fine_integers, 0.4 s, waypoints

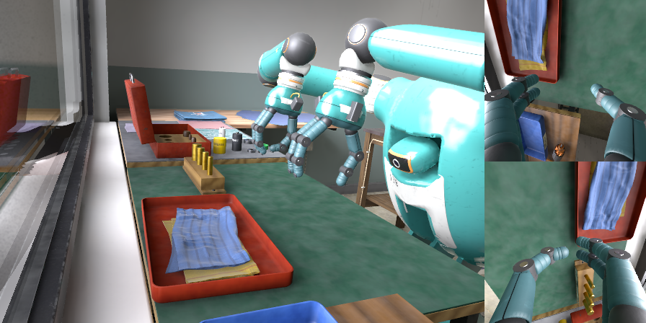R 497 -77 164, 20 -1 -98, 98 -5 20, 11, tips 0 -4 137, 12 25 147, -12 25 146. L 511 157 176, 26 -2 -97, -97 4 -26, 80, tips 0 49 145, 12 -48 147, -12 -48 147. Base. Camera 865 696 349, -35 -90 -25, -94 34 6
49736,-7650,16437,21618,20569,2097,1116,0,-360,13690,1152,2463,14670,-1151,2469,14645,51082,15739,17574,-20463,21300,-2858,8010,0,4922,14545,1151,-4807,14678,-1152,-4789,14697,0,0,0

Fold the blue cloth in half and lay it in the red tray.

47371,-8904,17144,21663,20615,2005,6061,0,-3981,14533,1151,3749,14663,-1151,3724,14637,51075,15705,17565,-20428,21251,-2944,8065,0,4950,14544,1151,-4843,14677,-1152,-4826,14696,-15,20,1
